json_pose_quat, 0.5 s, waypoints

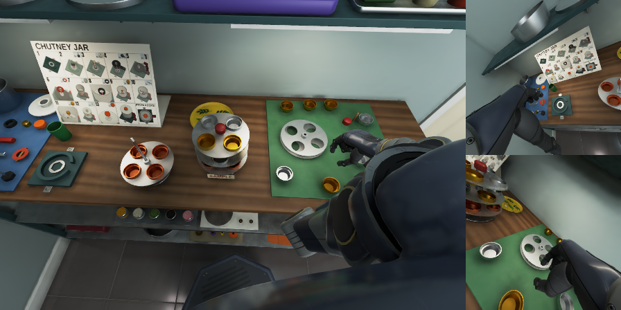R 289 -450 124, 16 10 -98, 99 -7 15, 16, tips 15 25 125, 15 69 126, 7 44 74, -10 40 66, -21 39 59. L 485 367 394, 0 0 -100, -100 0 0, 96, tips 15 12 123, 21 -106 124, 4 -106 125, -13 -107 122, -28 -104 102. Base. Head -22 57. Camera 97 -26 656, 50 -21 -84, -38 -92 0
{"right": {"position": [0.289, -0.450, 0.124], "rotation": [0.019, 0.726, 0.682, 0.090], "gripper": 0.016, "thumb": [0.015, 0.025, 0.125], "index": [0.015, 0.069, 0.126], "middle": [0.007, 0.044, 0.074], "ring": [-0.010, 0.040, 0.066], "little": [-0.021, 0.039, 0.059]}, "left": {"position": [0.485, 0.367, 0.394], "rotation": [0.002, 0.707, -0.707, 0.000], "gripper": 0.096, "thumb": [0.015, 0.012, 0.123], "index": [0.021, -0.106, 0.124], "middle": [0.004, -0.106, 0.125], "ring": [-0.013, -0.107, 0.122], "little": [-0.028, -0.104, 0.102]}, "base": [0.000, 0.000, 0.000], "head": [-0.392, 0.996]}

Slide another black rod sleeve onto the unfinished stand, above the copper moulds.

{"right": {"position": [0.177, -0.580, 0.071], "rotation": [-0.039, 0.805, 0.589, 0.056], "index": [0.015, 0.068, 0.126]}, "left": {"position": [0.485, 0.366, 0.394]}}
